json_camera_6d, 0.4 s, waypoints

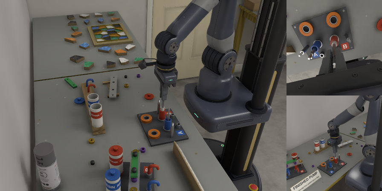R 78 2 1183, -2 82 57, -29 -55 78, 8. Base. Camera 808, 2 -82 -57
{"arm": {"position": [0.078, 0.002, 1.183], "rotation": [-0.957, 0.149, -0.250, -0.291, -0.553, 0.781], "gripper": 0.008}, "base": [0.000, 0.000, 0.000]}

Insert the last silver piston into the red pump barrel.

{"arm": {"position": [0.077, 0.028, 1.202], "rotation": [-0.957, 0.150, -0.250, -0.291, -0.552, 0.781], "gripper": 0.000}, "base": [0.000, 0.000, 0.000]}
